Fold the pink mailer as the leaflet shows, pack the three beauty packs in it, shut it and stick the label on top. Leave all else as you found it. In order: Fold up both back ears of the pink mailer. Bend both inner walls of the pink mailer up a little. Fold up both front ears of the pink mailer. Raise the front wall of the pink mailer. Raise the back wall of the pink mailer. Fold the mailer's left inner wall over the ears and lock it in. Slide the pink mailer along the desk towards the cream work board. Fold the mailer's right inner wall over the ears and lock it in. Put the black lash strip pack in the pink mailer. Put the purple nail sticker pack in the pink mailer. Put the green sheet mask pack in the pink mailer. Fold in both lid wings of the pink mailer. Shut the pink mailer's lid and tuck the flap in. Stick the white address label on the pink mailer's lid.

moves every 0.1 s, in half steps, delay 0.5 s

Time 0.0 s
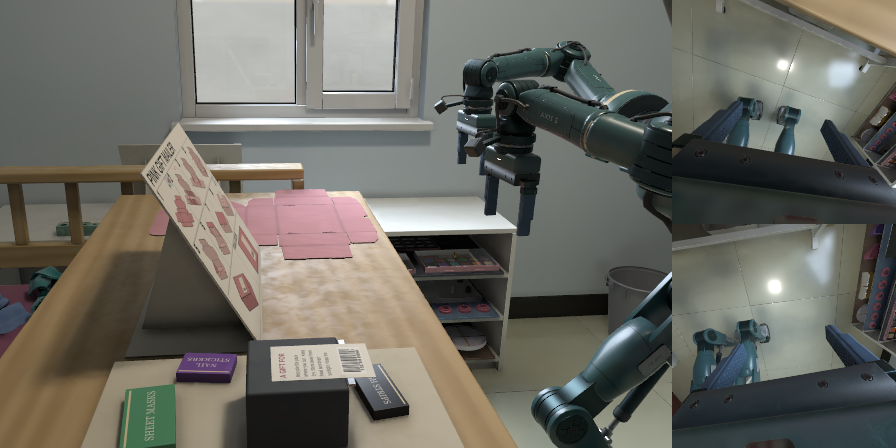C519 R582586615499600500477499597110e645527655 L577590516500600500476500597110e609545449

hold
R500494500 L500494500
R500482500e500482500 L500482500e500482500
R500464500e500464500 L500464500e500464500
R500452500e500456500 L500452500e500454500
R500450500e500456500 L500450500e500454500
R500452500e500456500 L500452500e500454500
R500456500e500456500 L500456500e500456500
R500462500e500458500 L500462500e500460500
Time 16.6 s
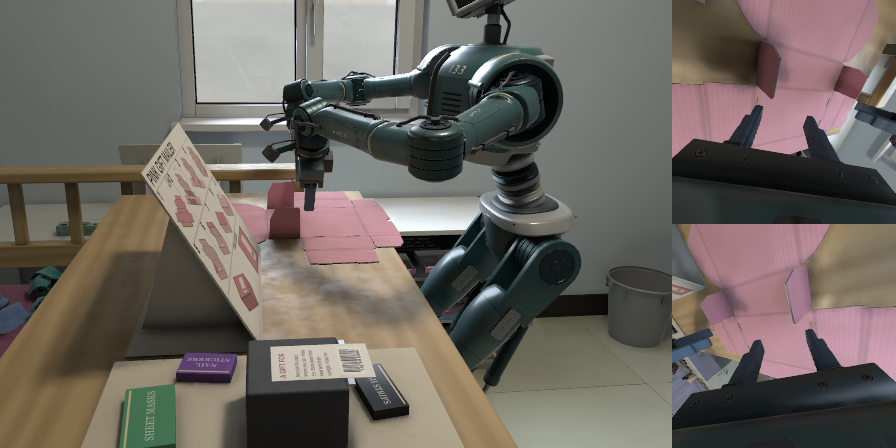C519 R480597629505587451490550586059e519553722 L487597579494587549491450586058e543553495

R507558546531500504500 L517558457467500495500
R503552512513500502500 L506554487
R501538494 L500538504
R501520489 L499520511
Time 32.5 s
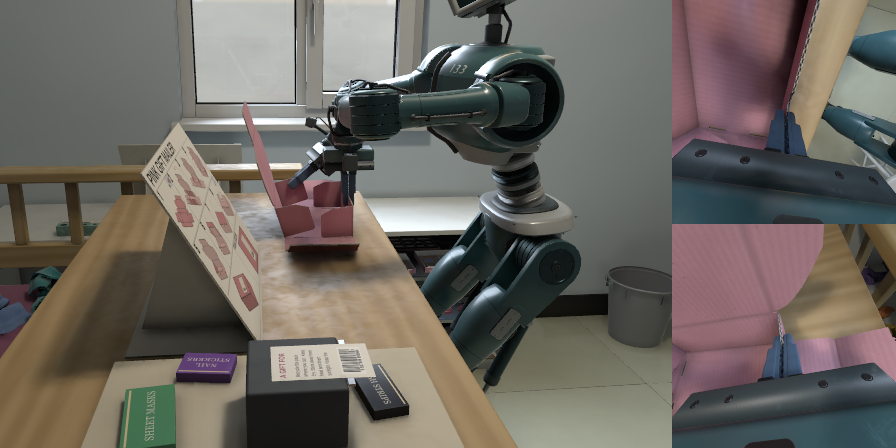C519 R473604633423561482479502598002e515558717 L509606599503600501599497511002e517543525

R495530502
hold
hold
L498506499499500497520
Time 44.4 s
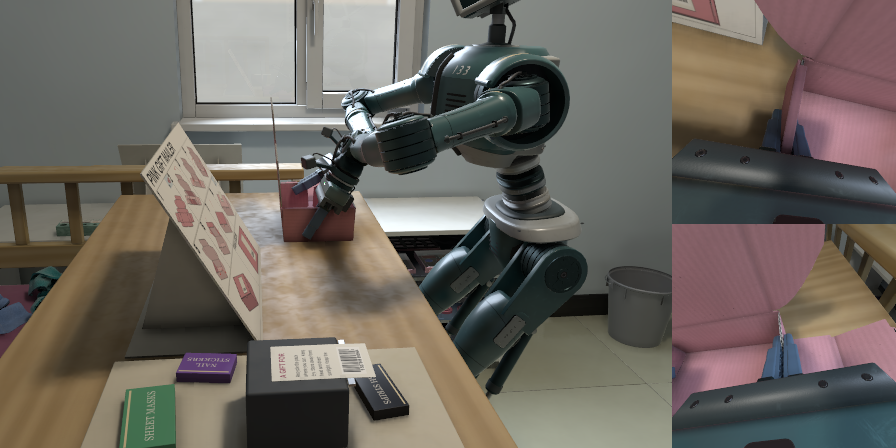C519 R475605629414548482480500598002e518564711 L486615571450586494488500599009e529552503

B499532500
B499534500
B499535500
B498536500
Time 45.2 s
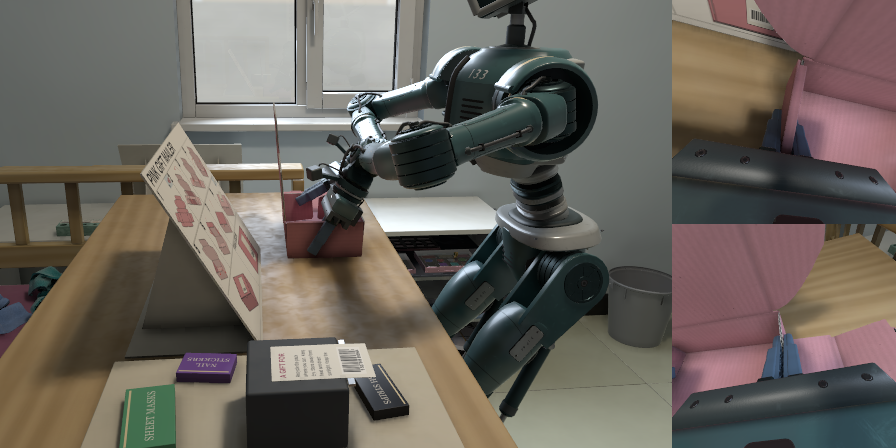C519 R479605605414548482480500598002e522564687 L490615547450586494488500599009e533552479

B499539500
B498539499
B498538499
B498537500
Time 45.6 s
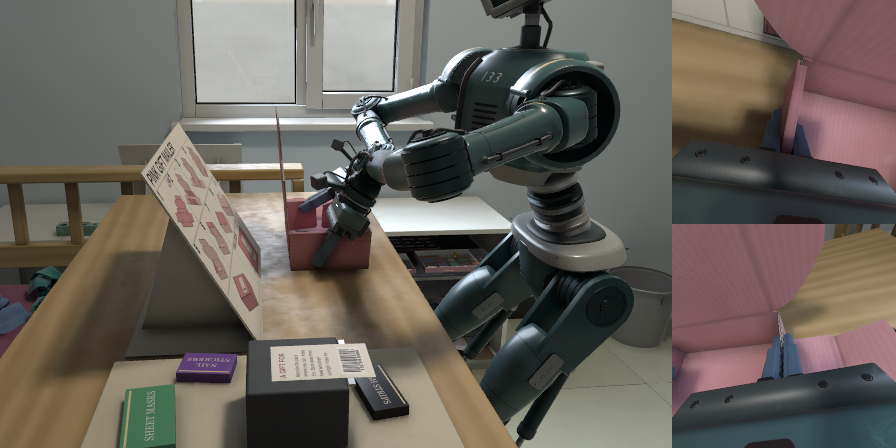C519 R482605586414548483480500598002e525564671 L493615529450586494488500599009e536552463

B499536500
B499535500
B499533500
B499531500
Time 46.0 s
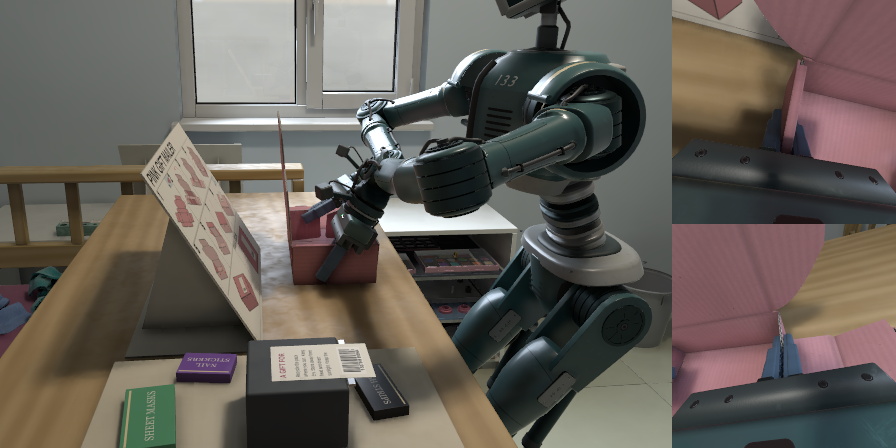C519 R485605569414548483480500598002e527564654 L496615512450586494489500599009e538552446

B499529500
B499527500
B499525500
B499522500
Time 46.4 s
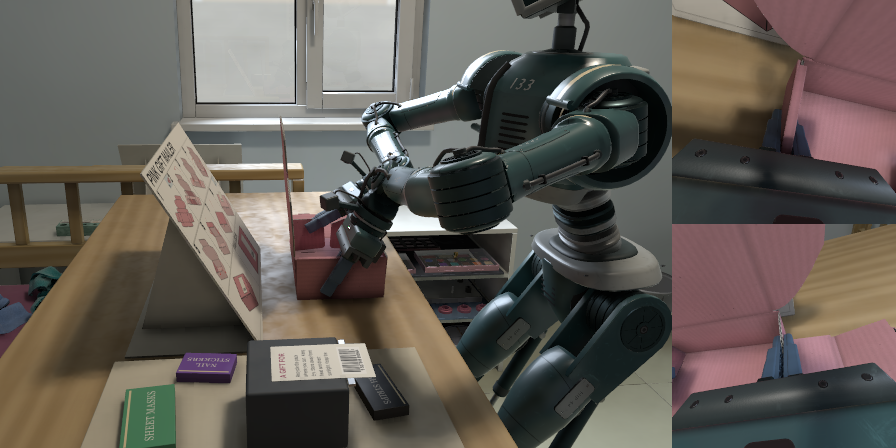C519 R487605554414548483480500598002e530564638 L498615496450586494489500599009e541552430

B499520500
B499517500
B499514500
B499510500
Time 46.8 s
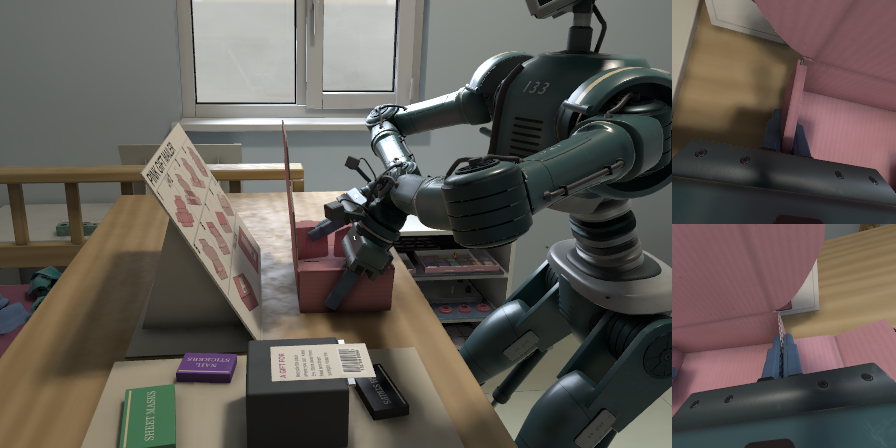C519 R489605543414548483480500598002e532564625 L500615485450586494489500599009e542552417

B500507500
B500504500
hold
hold
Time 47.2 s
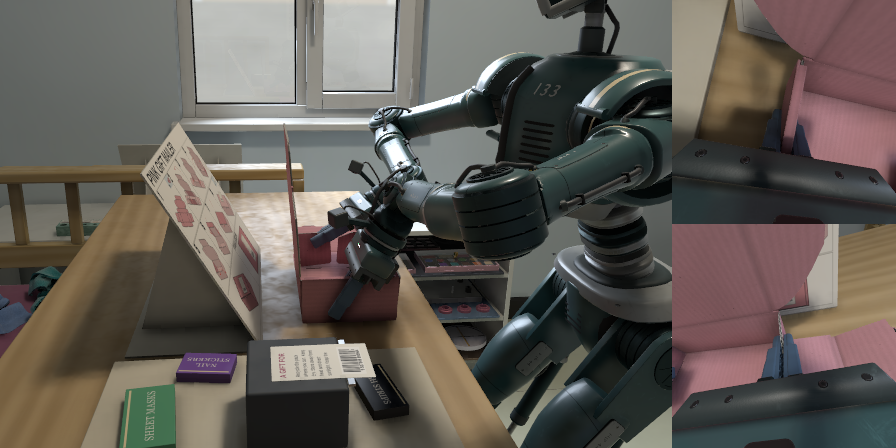C519 R490605533414548483480500598002e533564617 L501615476450586494489500599009e544552408

R498502499500500500500 L498502499500500500500
hold
hold
hold
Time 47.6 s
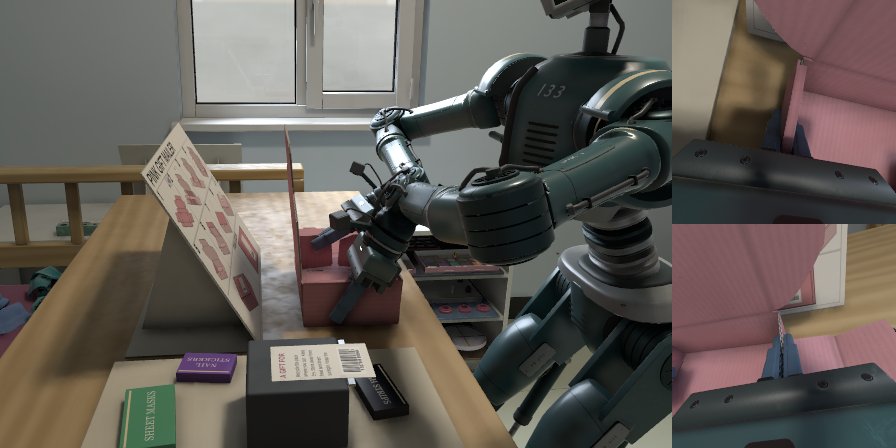C519 R491605531414548483480500598002e534564613 L502615473450586494489500599009e544552405

hold
R500504500502500492520
R503504499503500486500
R503502499501500489500
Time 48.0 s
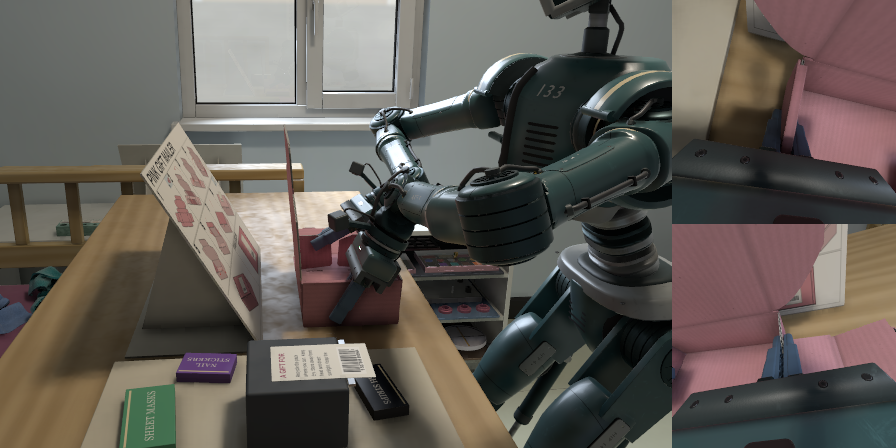C519 R491605531414548483480500598002e534564613 L502615473451587494488500599009e544552405

R502494501500500496500
R504474502503502490500
R508452506503502479493
R512444526503502470500
R512450553505504462486e521432544
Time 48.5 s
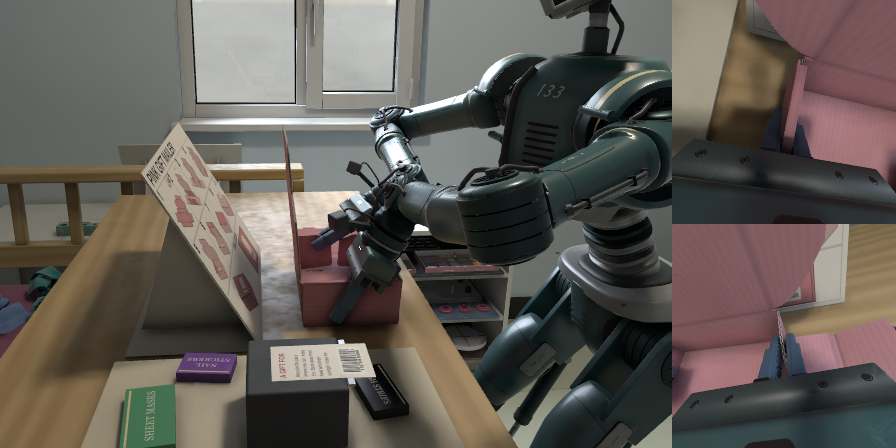C519 R491606531416551483480500598008e534563613 L502615473451587494488500599009e544552405

R513464578508506457500
R511480596507506454493
R507502605503506457500
R500520605504506460500
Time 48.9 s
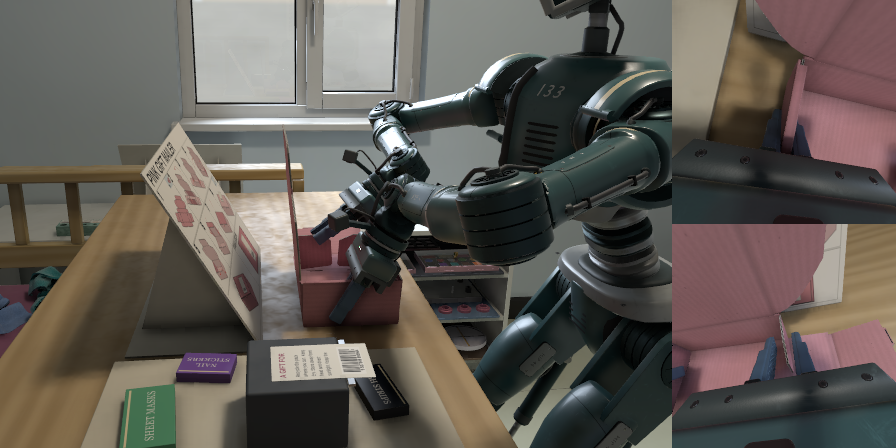C519 R492600531422560484481501598022e533558614 L502615473451587494489500599009e544552405

R494538599504504464500
R492550590503502470500
R494558564503502479500
R495558533503502488500
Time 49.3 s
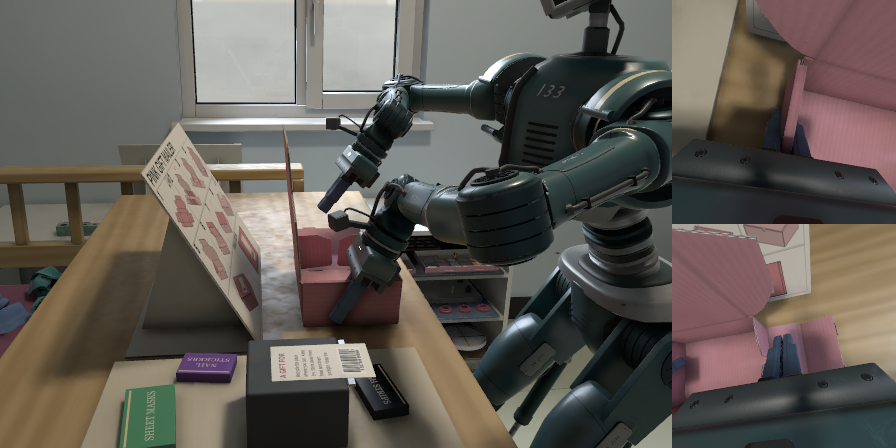C519 R495592547443582490486502599000e542546626 L502615473451587494489500599009e544552405

R498558508
R500552496501500498500
R501530494e493502497
R501510498
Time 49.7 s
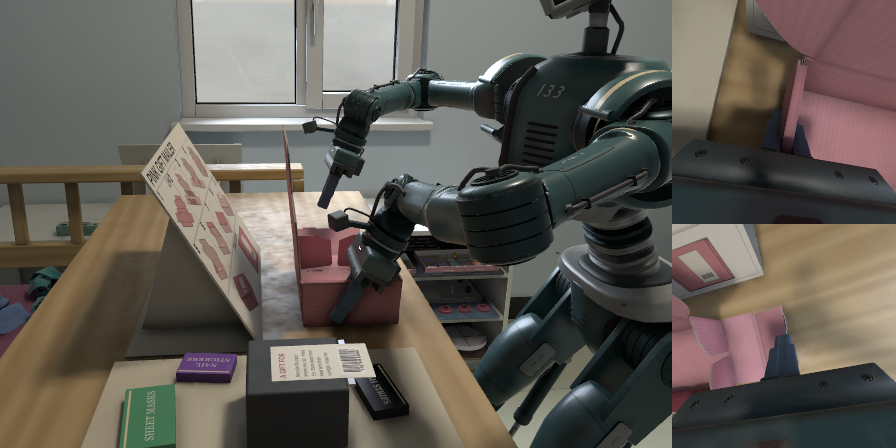C519 R494597566464593492489504599000e555544635 L502615473451587494489500599009e544552405

hold
hold
R501496474491500505500
R504490451483500507500
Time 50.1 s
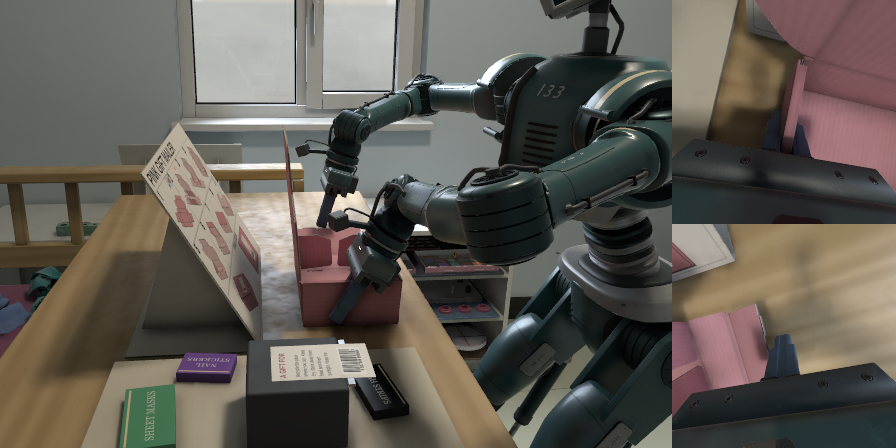C519 R494611573472596494490503599000e555547635 L502615473451587494489500599009e544552405

R506476452475500510500
R508466457468502511500
R507462459471502508500
R503456462479502506500
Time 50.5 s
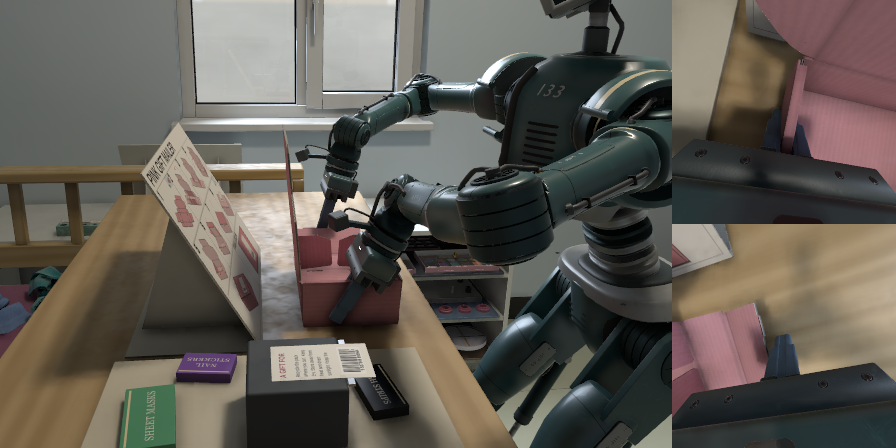C519 R494612572472596494490503599000e554547634 L502615473451587494489500599009e544552405

R504456460487500505500
R504460460494500504510
R501464456502502505500
R499470453511502510520
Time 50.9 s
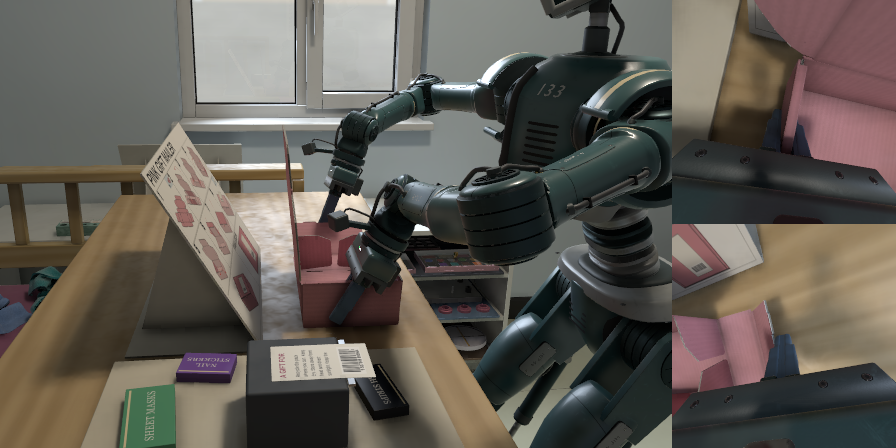C519 R495607563464591478490519598000e557547636 L502615473451587494489501599009e545552405

R499476453515502510500e438494459
R499482451517502511516e435492455
R502488450519502511500
R503492448520500510517
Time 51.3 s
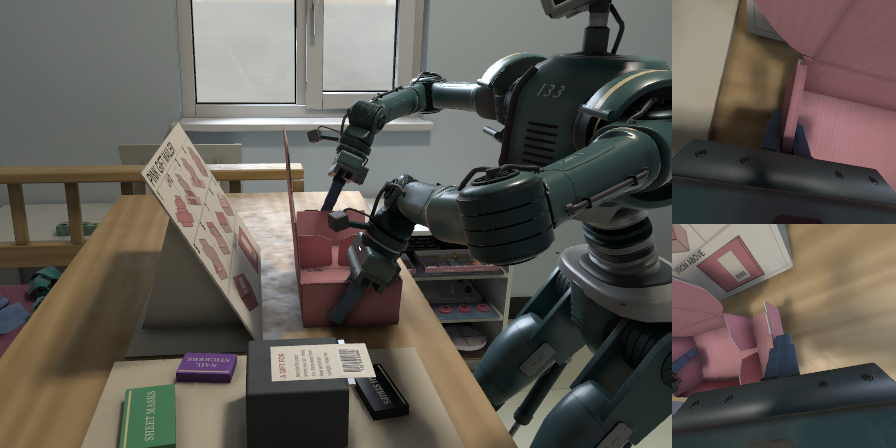C519 R495598555461587469490529595000e556546635 L502615473451587494489501599009e545552405

R499498448518500509500
R496506449515502510518
R498520454513502506500
R500532464510500503500
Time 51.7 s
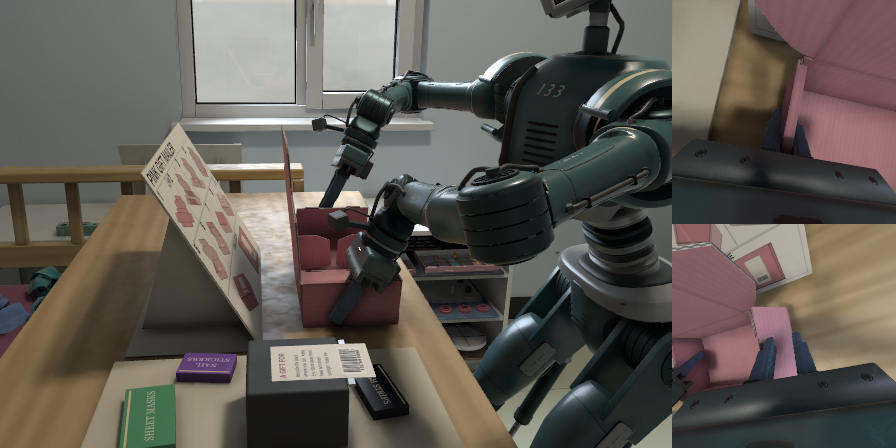C519 R495592544454586479490519598028e543545627 L502615473451587493488500599009e544552405

R499536475
R497536483502500501491e489510481
R497538488500500500500e494512486
R496536494500500500486
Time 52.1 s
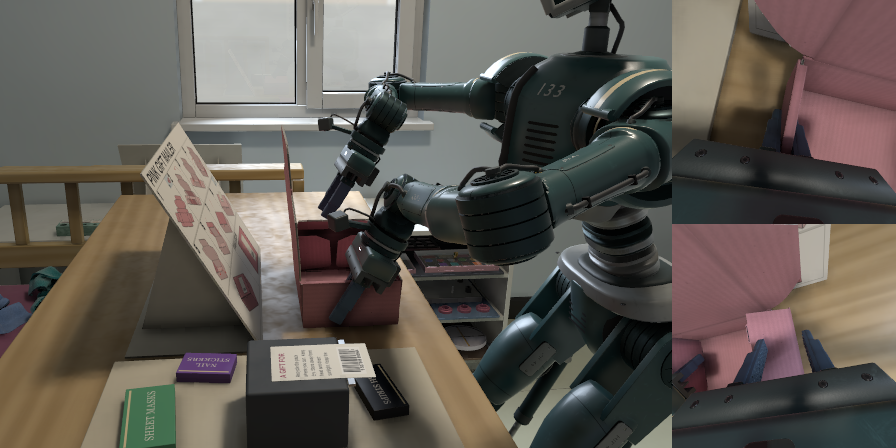C519 R496591533448585491490505599054e529545613 L502615473451587493488501599009e544552405

R496538500
R493538505500500500481
R492538512
R496538513498498499490
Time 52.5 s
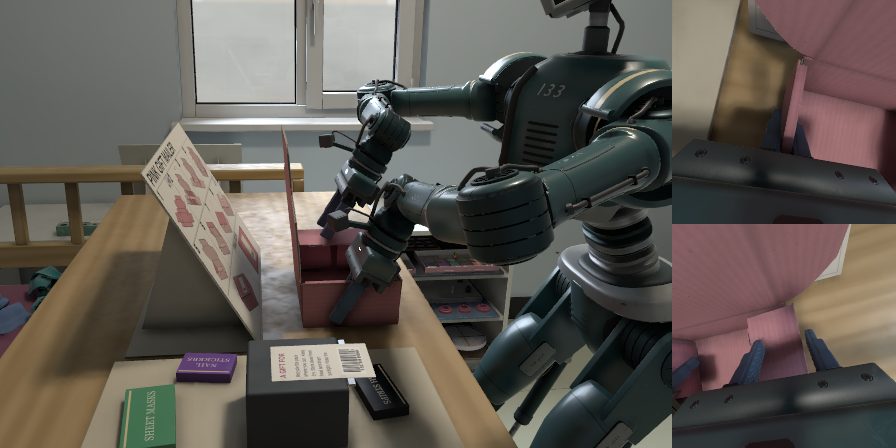C519 R495598526447585495490500599053e524548604 L502615473451587494488500599009e544552405

R497538514499500497490
R496538518
R497532512
hold
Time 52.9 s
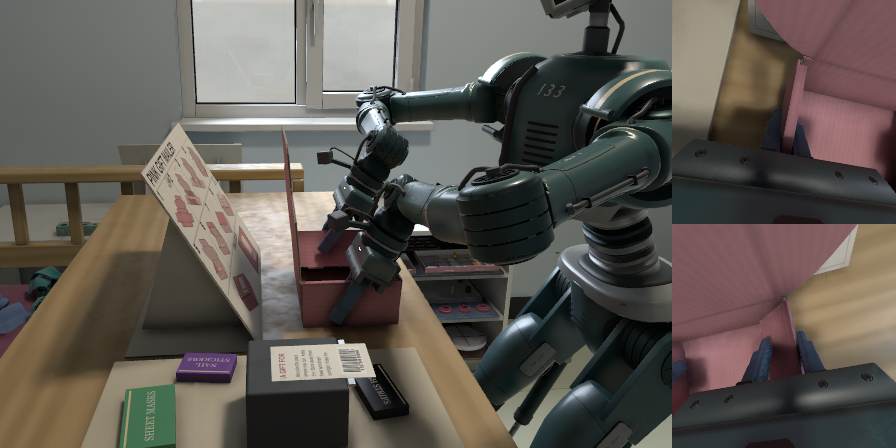C519 R494605527446584495490499600032e524552604 L502615473451587493488501599009e544552405

hold
R499504506502500501497
hold
hold
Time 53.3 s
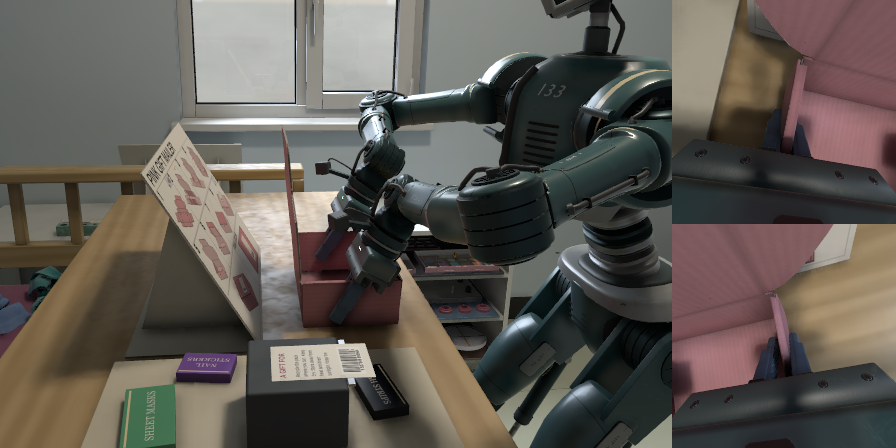C519 R494610529447584494489501599016e527554607 L502615473451587494488500599009e544552405

hold
hold
hold
R500500500500500500500 L500500500500500500500
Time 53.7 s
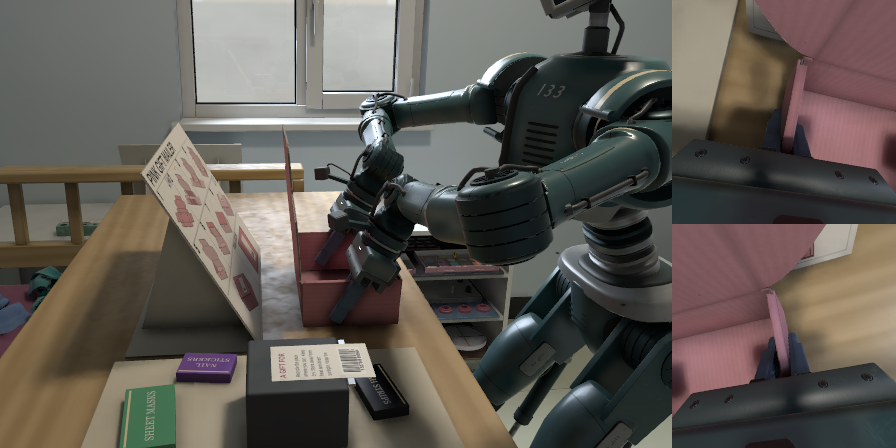C519 R493613530447585494489501599014e527555607 L502615473451587494488500599009e544552405

hold
hold
hold
hold
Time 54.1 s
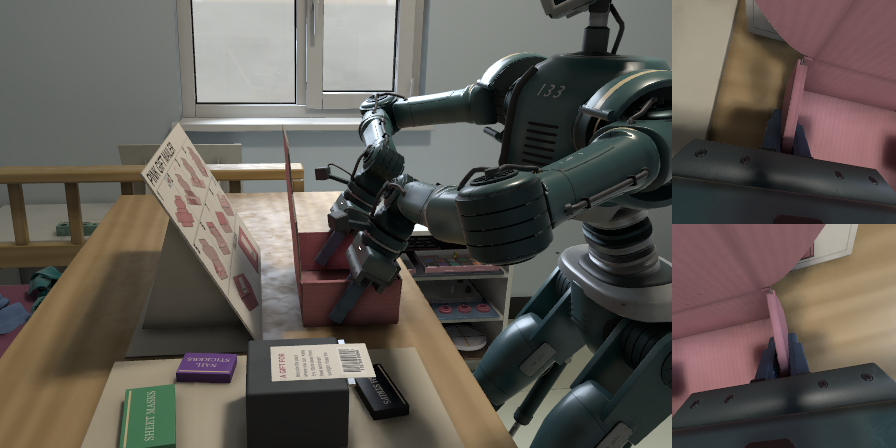C519 R494613530447584493489501599013e527555607 L502615473451587494488500599009e544552405

R500500500500500500496
hold
hold
R500500500500500500497
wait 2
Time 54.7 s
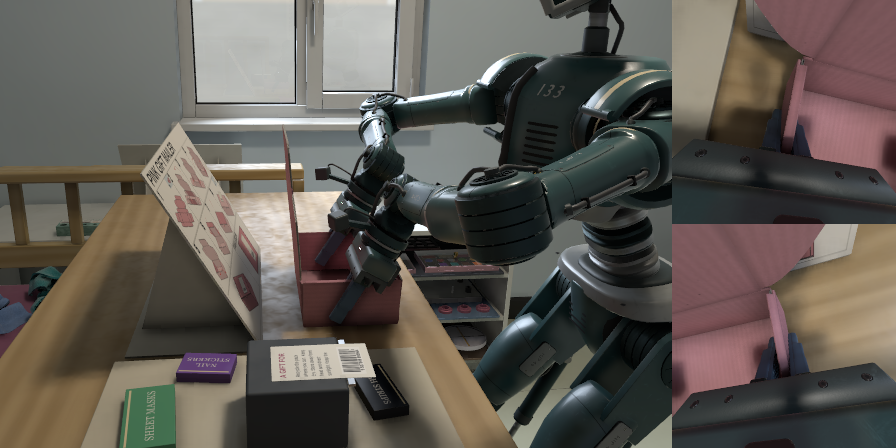C519 R494613530447584493489501599013e527555607 L502615473451587494488500599009e544552405

R501500498500500500497
hold
hold
R499500497
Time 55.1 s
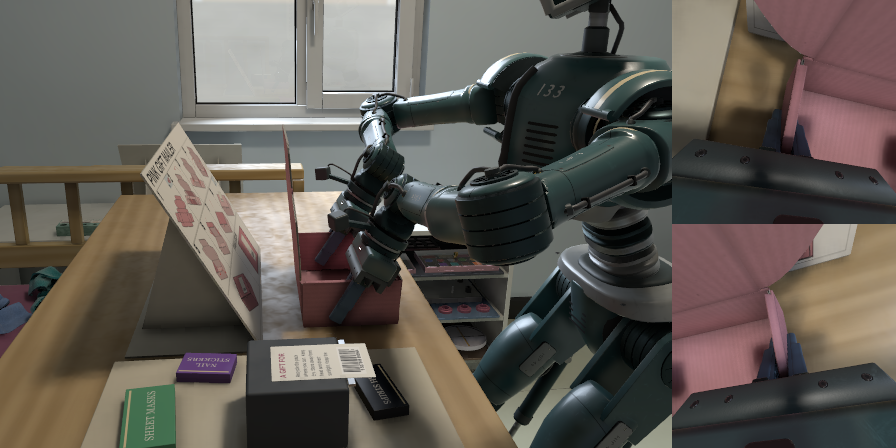C519 R493613530447584494489501599010e527555607 L502615473451587494488500599009e544552405

R500506500
R499514502501500498500
R501524503
R501532503
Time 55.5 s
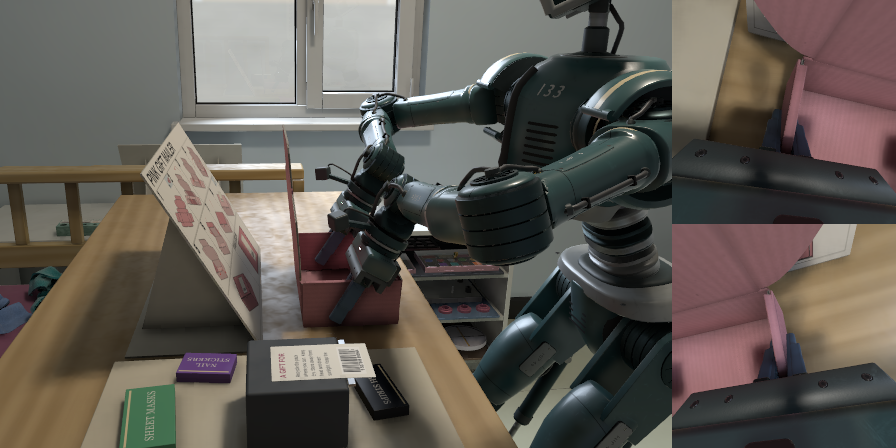C519 R494613530446584494489500599009e527555607 L502615473451587494488500599009e544552405

R501538503
R501540503
R501542503
R501544503
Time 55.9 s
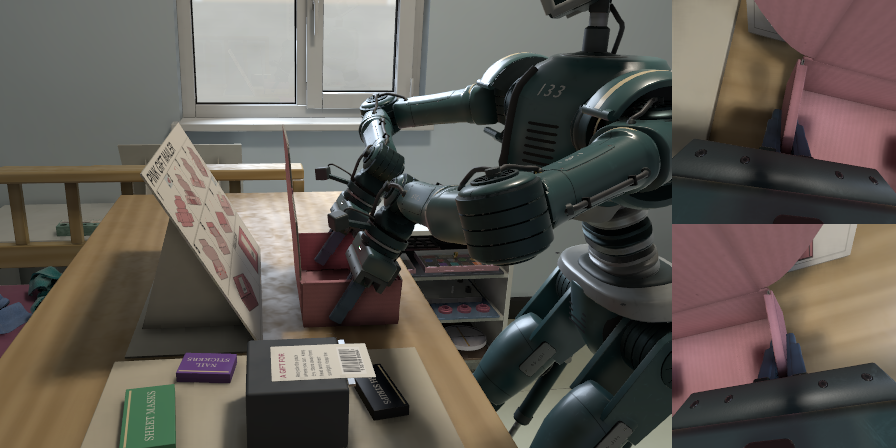C519 R493613530446584494489500599009e527555607 L502615473451587494488500599009e544552405

R501544503502500496508
R501544503
hold
hold
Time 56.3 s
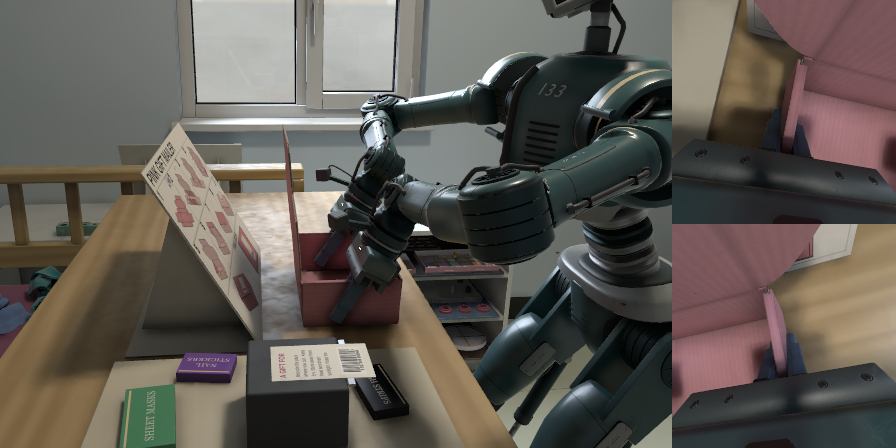C519 R493614530446584494489500599009e527556607 L502615473451587494488500599009e544552405

hold
R496534505500502504500
hold
hold
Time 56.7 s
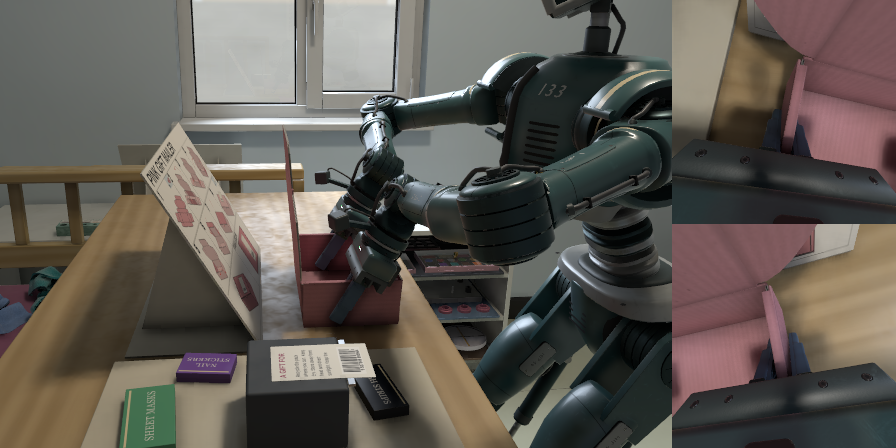C519 R494615530448585494489500599017e527557607 L502615473451587494488500599009e544552405

R495534506
hold
hold
R496518503 L497500501500500500509
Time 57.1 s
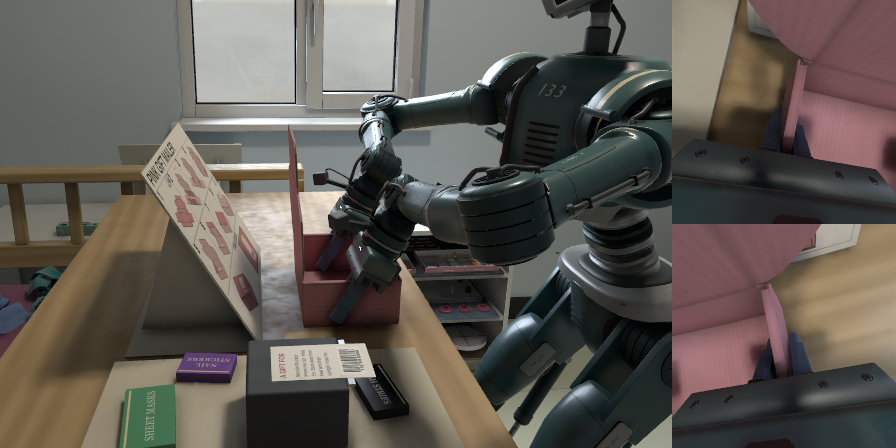C519 R494615530450586493489501599017e527556607 L502615473451587494488500599009e544552405

R497502501
R497496501 L498498499
R498490499501500507503 L501490498
R500458500e496476500 L503452499
R504420502e495456506 L505414498500502500504
R508404506e497450510 L509406495498508499500
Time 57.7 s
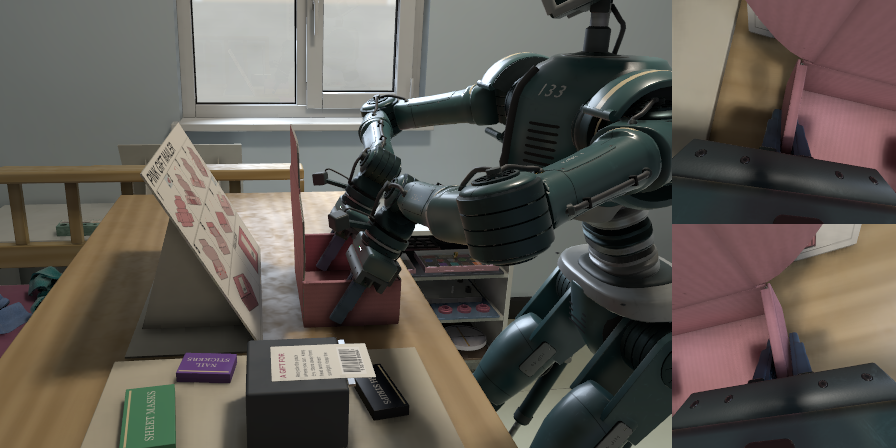C519 R494615530451587494489501599017e527556607 L502615473451587494488500599010e544552405

R513410515501502498503 L515420492495518493509
R523434540502502487500 L523448480491534487500
R537458565502500477503 L531474473488548483508
R547474581504500473500 L535492470487554480500
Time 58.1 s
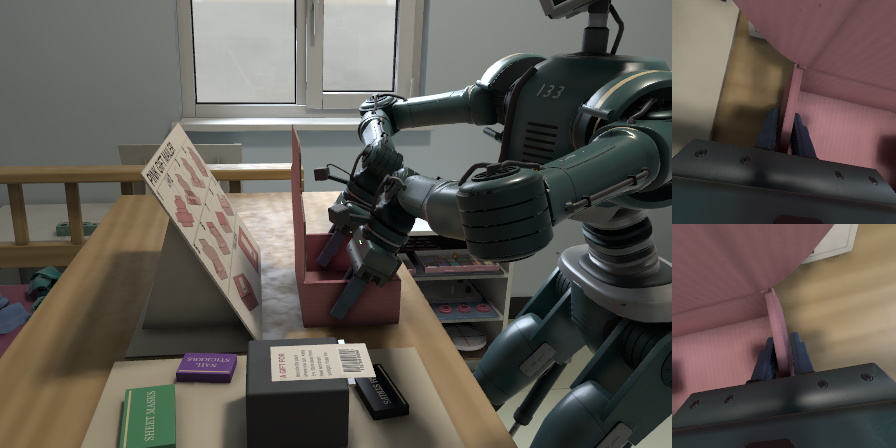C519 R494613530449586494489500599020e527554607 L502613473451587494488500599018e544549404

R550484584505500471503 L535502468487556480508
R549488586503500470500 L534504466487558480500e543486466
R551490587503500470503 L535504464487558480509
R551488587503500470500 L534504466485556480500
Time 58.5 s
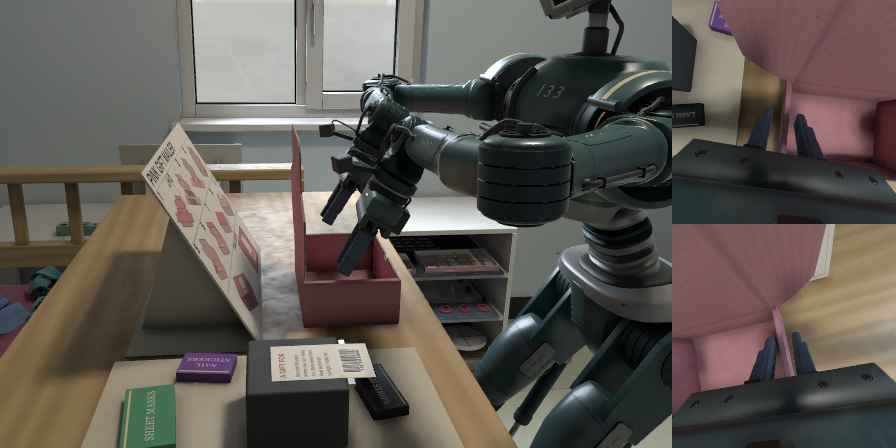C519 R497592534451587495490500599023e528545612 L505593471455589498503504600031e548539399

R549486586506500470503 L535506464485556480508
R549488586506500470500e575488539 L535506464487558480500
R547488581504500473500 L536504462487558480509
R529492550502500483500 L536504462485558480500
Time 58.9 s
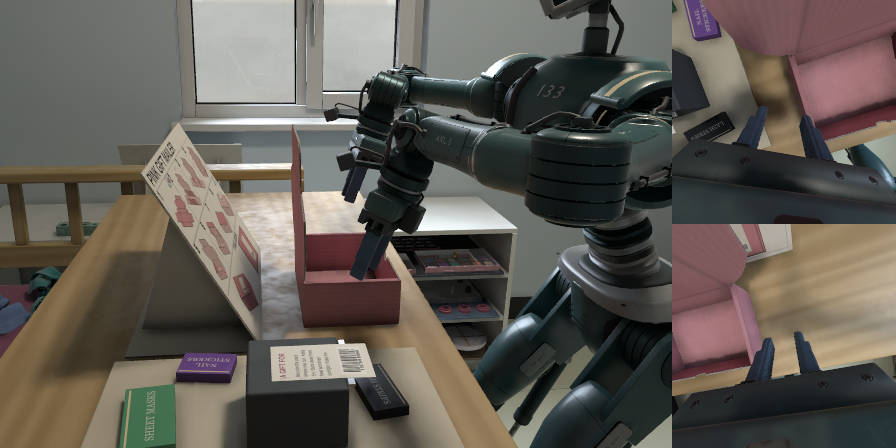C519 R508587552470595497489500599029e542541626 L513592464469595506545509589047e558536391

R509498518 L533504465486554482500
L518502477492532489500
L506500492497512496500
hold
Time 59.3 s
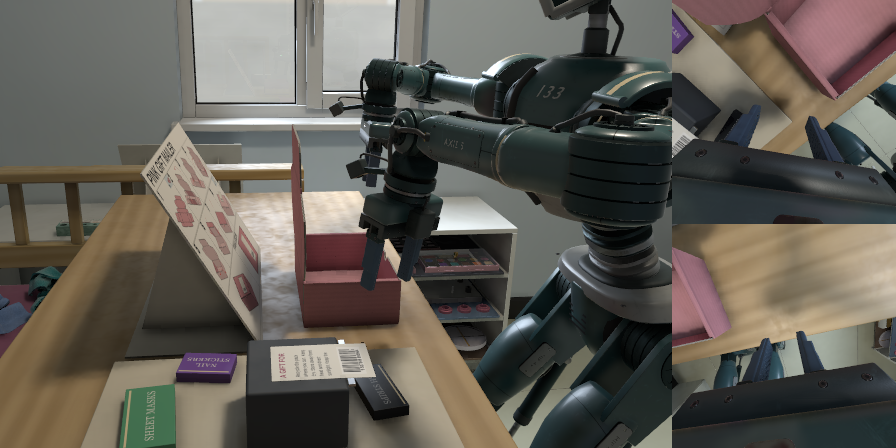C519 R520584571492600499489500599035e559539637 L521593456486599506579507561063e564536387

hold
hold
hold
L502500501
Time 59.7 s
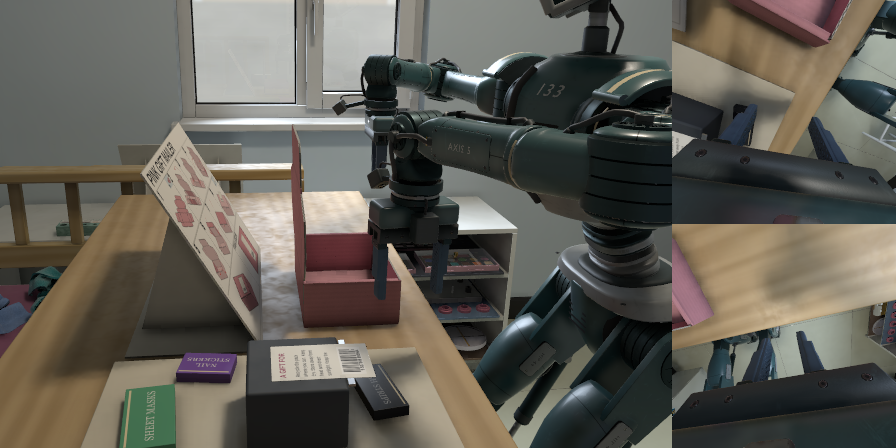C519 R524583577500600500489500599035e565539639 L527594449499600501595501530073e567535385

hold
L502500501
hold
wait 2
B504505500
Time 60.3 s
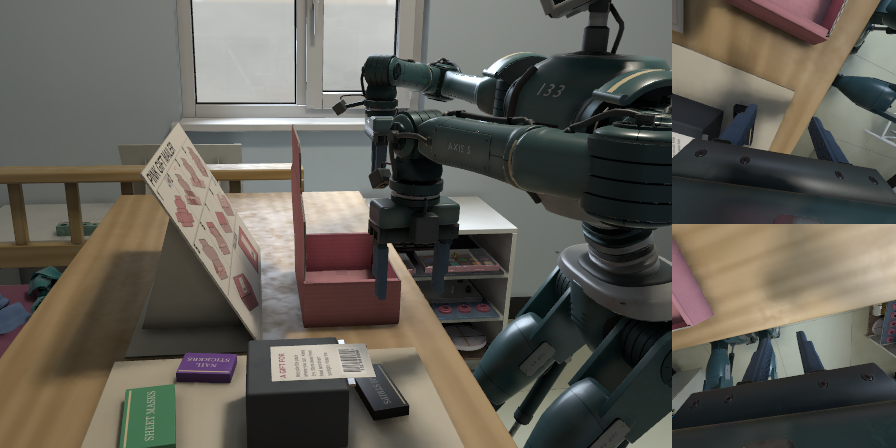C519 R524583577500600500489500599035e564539639 L527594449500600500596500528073e567535385

B511512500
R499500497501500498500 B519520500
B524526500
B526529500
B526529500
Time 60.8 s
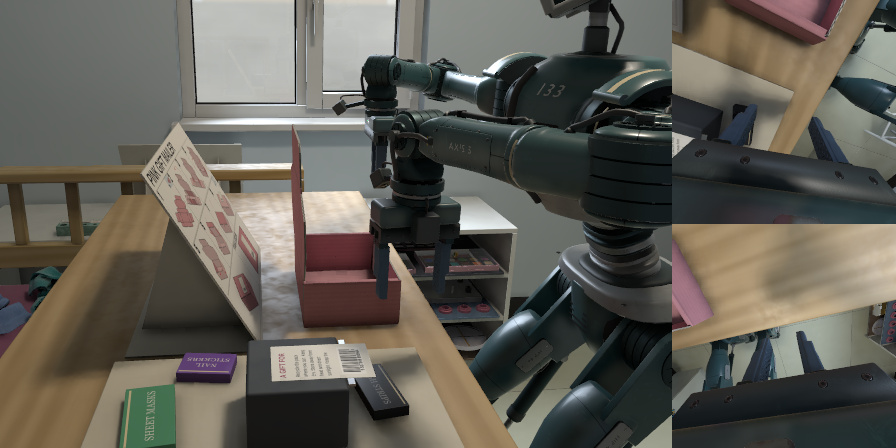C519 R524583577500600500489500599035e564539639 L528594449500600500596500528073e567535385

B523526500
B518520500
B510511500
R501500503
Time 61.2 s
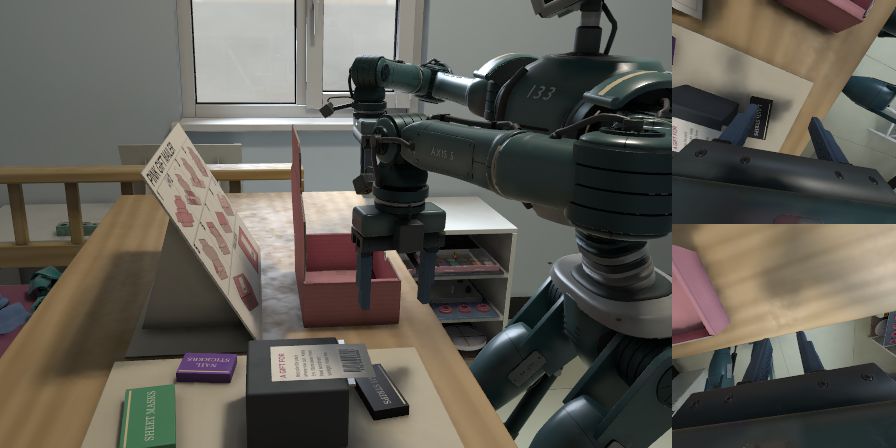C519 R518583569500600500489500599035e558539631 L521594440500600500596500528073e561535377

hold
hold
hold
hold
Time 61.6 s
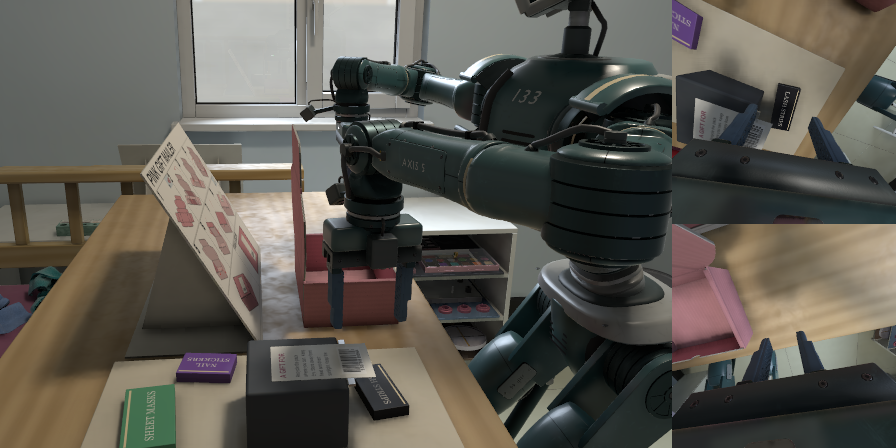C519 R508583555500600500489500599035e549539618 L512594427500600500596500528073e552535364

hold
L504512511487500496493
L506528521475498492488
L506548519477498493500
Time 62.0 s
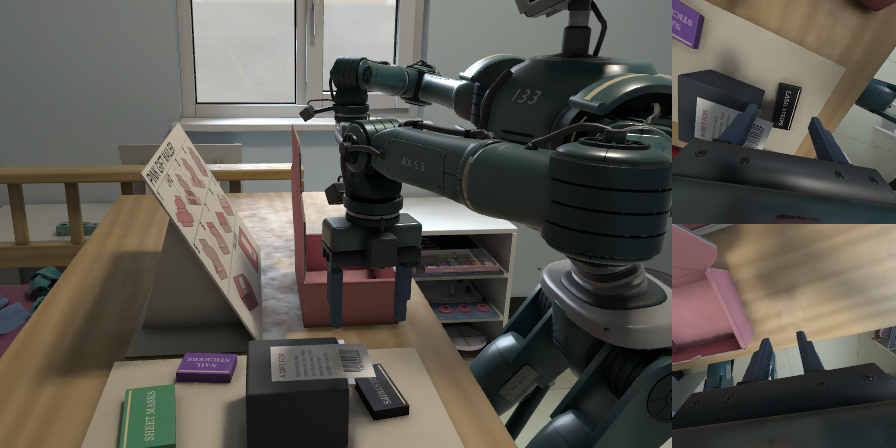C519 R508583555500600500489500599035e549539617 L512594427500600500596500528073e551535363

L508562506485500495494
L507566495493500497500
L503562490
L502552492
L503538495
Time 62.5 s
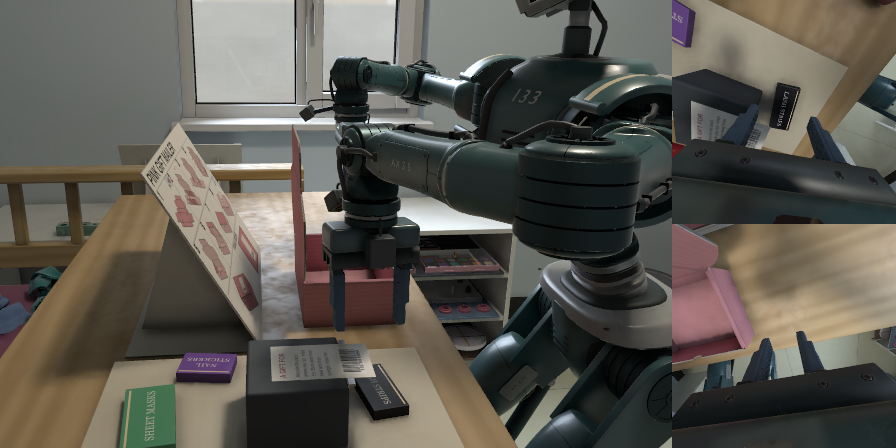C519 R508583555500600500489500599035e549539617 L513595429502600494596500528068e544535368

L501520498
hold
hold
hold
